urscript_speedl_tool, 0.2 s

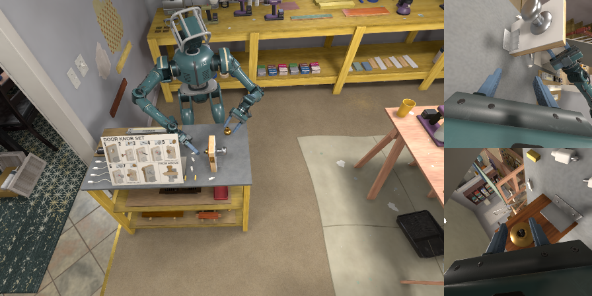R -214 1130 874, 71 33 -62, 0 88 47, 44. L -18 1124 1048, -60 58 -54, -74 -66 11, 64. Base. Camera 1258, -5 78 62, 100 6 0

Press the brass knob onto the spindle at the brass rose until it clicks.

speedl(in_tool([0.000, 0.000, 0.000, 0.00, 0.00, 0.00]), a=5) # right
rq_move(153) # right
speedl(in_tool([-0.090, 0.010, -0.053, 0.26, -0.07, 0.64]), a=5) # left
rq_move(106) # left
set_base([0.000, 0.000, 0.00])
